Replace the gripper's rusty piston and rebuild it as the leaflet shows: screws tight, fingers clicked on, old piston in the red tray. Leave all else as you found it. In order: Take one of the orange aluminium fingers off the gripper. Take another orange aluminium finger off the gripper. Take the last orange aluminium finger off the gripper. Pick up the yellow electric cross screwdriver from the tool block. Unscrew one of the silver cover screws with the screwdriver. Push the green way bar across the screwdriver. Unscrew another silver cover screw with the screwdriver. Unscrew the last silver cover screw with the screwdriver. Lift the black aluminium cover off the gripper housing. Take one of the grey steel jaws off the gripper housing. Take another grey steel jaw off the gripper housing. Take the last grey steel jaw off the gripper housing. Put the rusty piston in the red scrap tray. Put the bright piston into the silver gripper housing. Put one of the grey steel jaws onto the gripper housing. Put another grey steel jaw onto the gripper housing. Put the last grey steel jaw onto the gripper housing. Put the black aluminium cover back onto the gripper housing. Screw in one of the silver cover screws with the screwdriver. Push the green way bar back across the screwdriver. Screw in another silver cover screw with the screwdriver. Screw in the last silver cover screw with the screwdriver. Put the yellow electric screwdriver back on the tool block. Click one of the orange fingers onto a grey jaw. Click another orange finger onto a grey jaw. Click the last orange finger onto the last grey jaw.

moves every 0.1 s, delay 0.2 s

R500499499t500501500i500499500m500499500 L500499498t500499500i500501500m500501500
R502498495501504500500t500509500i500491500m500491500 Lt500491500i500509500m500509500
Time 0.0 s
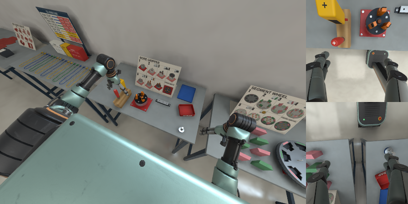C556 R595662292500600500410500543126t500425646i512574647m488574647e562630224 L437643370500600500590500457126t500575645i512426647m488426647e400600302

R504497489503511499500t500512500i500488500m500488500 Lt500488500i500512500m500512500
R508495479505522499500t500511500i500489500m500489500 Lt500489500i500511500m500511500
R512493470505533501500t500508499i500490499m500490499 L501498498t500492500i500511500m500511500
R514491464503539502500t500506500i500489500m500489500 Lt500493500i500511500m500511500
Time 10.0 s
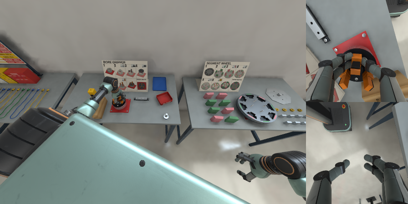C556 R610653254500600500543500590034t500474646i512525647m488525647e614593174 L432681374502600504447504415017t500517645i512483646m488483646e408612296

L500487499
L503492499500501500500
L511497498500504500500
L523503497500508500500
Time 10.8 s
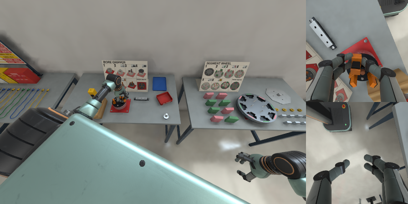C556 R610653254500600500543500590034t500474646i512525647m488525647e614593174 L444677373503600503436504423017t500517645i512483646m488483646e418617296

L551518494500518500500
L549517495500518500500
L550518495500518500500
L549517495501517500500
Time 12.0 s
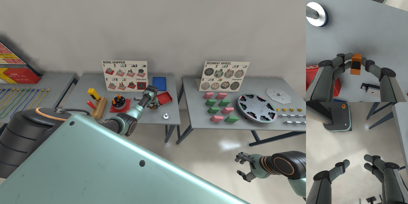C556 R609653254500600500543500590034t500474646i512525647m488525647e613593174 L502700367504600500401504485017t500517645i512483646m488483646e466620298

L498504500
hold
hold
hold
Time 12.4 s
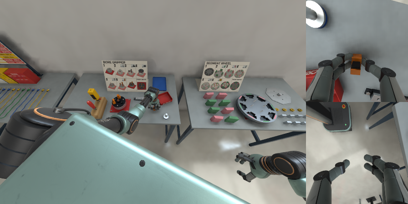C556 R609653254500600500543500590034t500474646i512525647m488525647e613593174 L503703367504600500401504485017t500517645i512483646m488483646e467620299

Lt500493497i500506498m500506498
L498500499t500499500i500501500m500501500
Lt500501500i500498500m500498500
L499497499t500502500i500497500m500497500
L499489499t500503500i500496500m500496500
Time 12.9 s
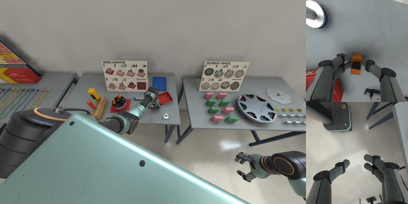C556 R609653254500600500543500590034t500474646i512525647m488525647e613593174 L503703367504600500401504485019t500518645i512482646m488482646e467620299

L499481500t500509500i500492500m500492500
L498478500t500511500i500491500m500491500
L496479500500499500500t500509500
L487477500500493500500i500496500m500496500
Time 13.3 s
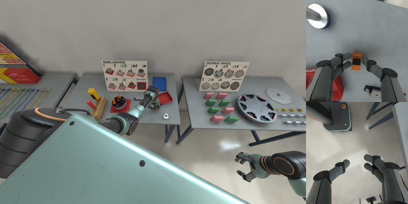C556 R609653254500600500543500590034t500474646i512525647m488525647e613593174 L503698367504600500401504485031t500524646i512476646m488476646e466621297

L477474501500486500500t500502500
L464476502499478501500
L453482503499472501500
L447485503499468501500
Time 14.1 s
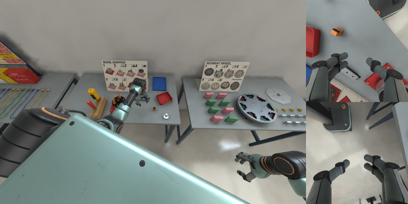C556 R610653254500600500543500590034t500474646i512525647m488525647e613593174 L474681369502600502429503430043t500531646i512471646m488471646e440624295

L446486503500466501500
L447486503500467500500
L445486504500466500500
L446488503500467500500
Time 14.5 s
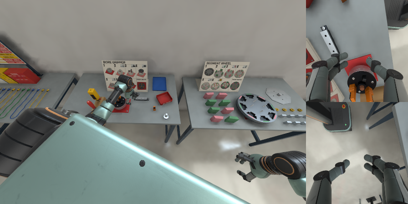C556 R610653254500600500543500590034t500474646i512525647m488525647e613593174 L451675371500600503472503404043t500531646i512471646m488471646e418618296

L448490503501468500500
L450494503501469500500
L457498502501472500500
L468501501501479500500
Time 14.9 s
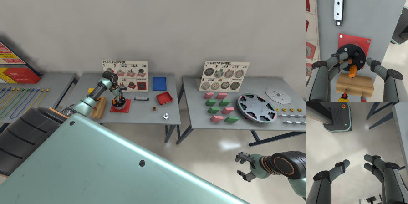C556 R610653254500600500543500590034t500474646i512525647m488525647e614593174 L427670373499600504522504402043t500531646i512471646m488471646e401606296

L480503500501488500500
L491502500500495500500
hold
hold
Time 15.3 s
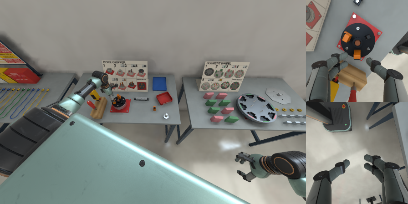C556 R610653254500600500543500590034t500474646i512525647m488525647e614593174 L415671374498600504547504412043t500531646i512471646m488471646e396601296

hold
hold
hold
L500507498t500495500i500504500m500504500
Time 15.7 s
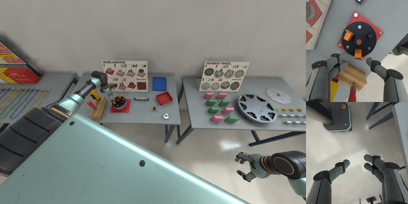C556 R610653254500600500543500590034t500474646i512525647m488525647e613593174 L415671374498600504547504412043t500531646i512471646m488471646e396602296

L500516498
L500522499t500495500i500504500m500504500
L500524499t500498499i500501500m500501500
L500519499501500501500t500493498i500505499m500505499
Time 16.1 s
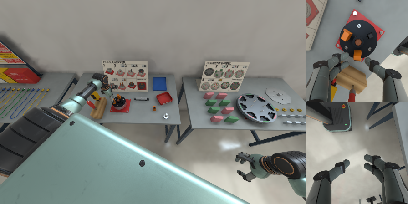C556 R610653254500600500543500590034t500474646i512525647m488525647e614593174 L415678374498600503547504412035t500526646i512474646m488474646e399605295

L500512499t500497500i500501500m500501500
L499505499t500494499i500505499m500505499
L499501499t500503501i500499501m500499501
Li500499501
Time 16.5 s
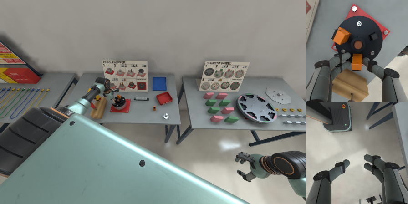C556 R610653254500600500543500590034t500474646i512525647m488525647e613593174 L415684374498600504547505412027t500521645i512477646m488477646e402608295

hold
Lt500497500i500504500m500504500
Li500505500m500505500
Lt500496500i500505500m500505500
Lt500496500i500505500m500505500
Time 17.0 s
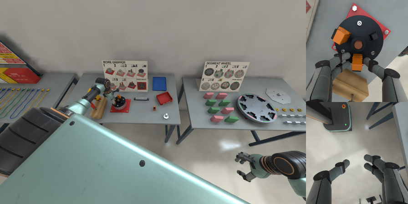C556 R610653254500600500543500590034t500474646i512525647m488525647e614593174 L415684374498600504547505412028t500522645i512478647m488478647e403608295

Lt500496500i500505500m500505500
Lt500501500i500505500m500505500
Lt500499500i500501500m500501500
L500499499t500493498i500505498m500504498
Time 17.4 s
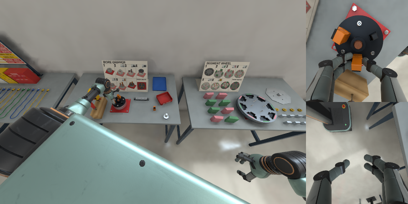C556 R610653254500600500543500590034t500474646i512525647m488525647e613593174 L415684374498600504547505412020t500519646i512483647m488483647e402608295

Lt500486495i500508496m500508496
Lt500484494i500511496m500511496
Li500511496
L500498499t500485494m500511496
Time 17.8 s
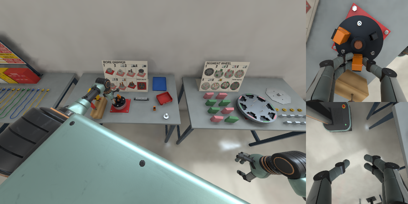C556 R610653254500600500543500590034t500474646i512525647m488525647e614593174 L415684374498600504547505412017t500518645i512484646m488484646e403608295

L500497499
L499496499
L499494499
L500489499
L500485499
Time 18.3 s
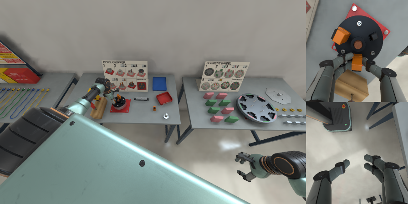C556 R610653254500600500543500590034t500474646i512525647m488525647e614593174 L415684373498600504547505412017t500518645i512484647m488484646e402608295

L500484498
L500483499
L500485500
L501489499
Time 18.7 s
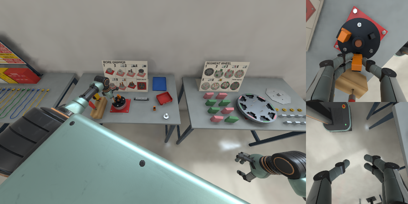C556 R610653254500600500543500590034t500474646i512525647m488525647e613593174 L415678374497600504547505412017t500518645i512484646m488484646e399605295

L507494496500502500500
L516498493500505500500
L529501489499509499500
L540503485499512500500
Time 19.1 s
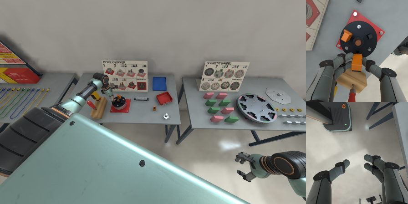C556 R610653254500600500543500590034t500474646i512525647m488525647e614593174 L417674373497600504545505411017t500518645i512484646m488484646e398604294

L547507484500515500500
L550511483500516500500
L550515482500515500500
L549517483500515500500
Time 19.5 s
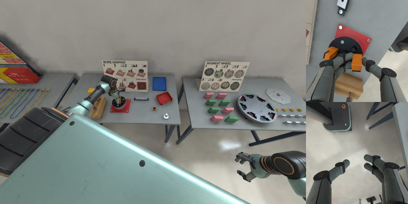C556 R610653254500600500543500590034t500474646i512525647m488525647e614593174 L435677367499600504527504404017t500518645i512484646m488484646e408614291

L548516484500515499500
L548517483500515499500
L549518482500516500500
L549518483500516500500
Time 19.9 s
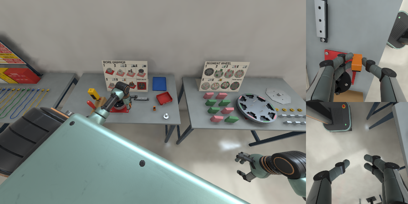C556 R610653254500600500543500590034t500474646i512525647m488525647e613593174 L456684360500600504505504400017t500518645i512484646m488484646e426625284

L549518483500515500500
L547517484501515500500
L544517484501514500500
L540516485500513500500
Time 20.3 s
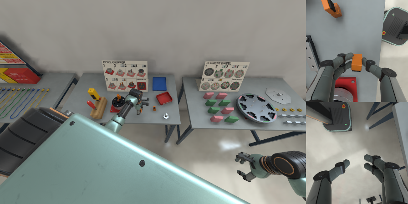C556 R610653254500600500543500590034t500474646i512525647m488525647e613593174 L478693353501600504481504402017t500518645i512484646m488484646e446630278

L529511490500509499500
L518508494500506499500
L507510496
L501511498
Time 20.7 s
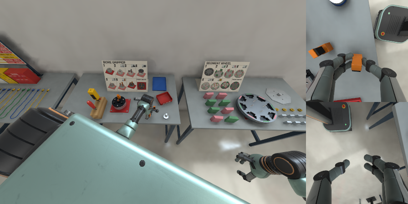C556 R609653254500600500543500590034t500474646i512525647m488525647e613593175 L493699348501600504465504406017t500518645i512484646m488484646e458630275

L499507499
hold
hold
hold
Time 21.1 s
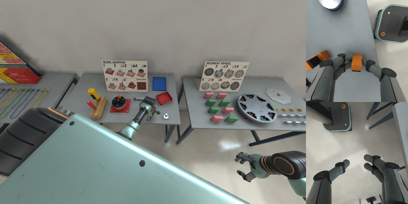C556 R610653254500600500543500590034t500474646i512525647m488525647e613593174 L495703347502600504463504407017t500518645i512484646m488484646e459629275

L498500500t500493497i500506498m500506498
Lt500501500i500501500m500501500
Lt500501500i500498500m500498500
L499497499t500502500i500497500m500497500
L499489499t500503500i500496500m500496500
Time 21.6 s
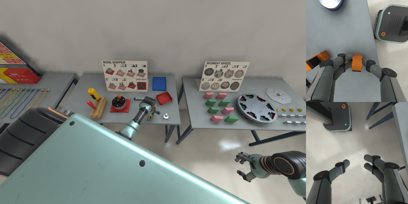C556 R610653254500600500543500590034t500474646i512525647m488525647e613593174 L495703347502600504464504407019t500520645i512484647m488483647e459630275

L499481499t500508500i500492500m500492500
L498479500t500510500i500489500m500489500
L497481500500501500500
L490478504500505500500
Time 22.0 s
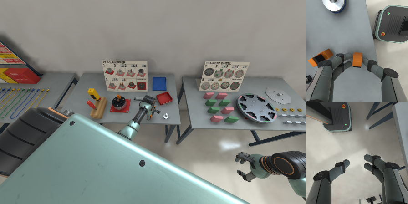C556 R610653254500600500543500590034t500474646i512525647m488525647e613593174 L495697347502600504464504407031t500525645i512477647m488477647e458630274

L482475510500509500500
L471477516500514500500
L462481521500518500500
L456483524500520500500
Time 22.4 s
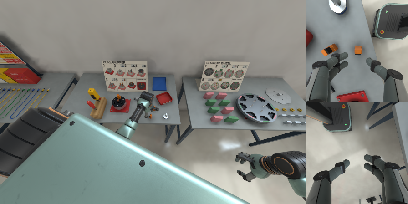C556 R609653254500600500543500590034t500474646i512525647m488525647e613593175 L489688351502600504455505411043t500531645i512470647m488470647e452630277

L454485525499521500500
L454486525499522500500
L455486524500522500500
L457486523500521500500
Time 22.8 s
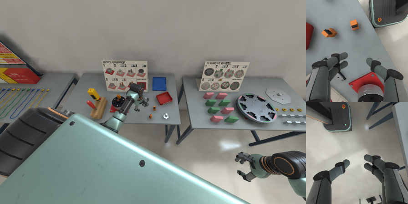C556 R610653254500600500543500590034t500474646i512525647m488525647e613593174 L471681361503600503430504429044t500531645i512470647m488470647e434626288

L455485524500521500500
L456486524500521500500
L454486525501522500500
L456487524501521500500
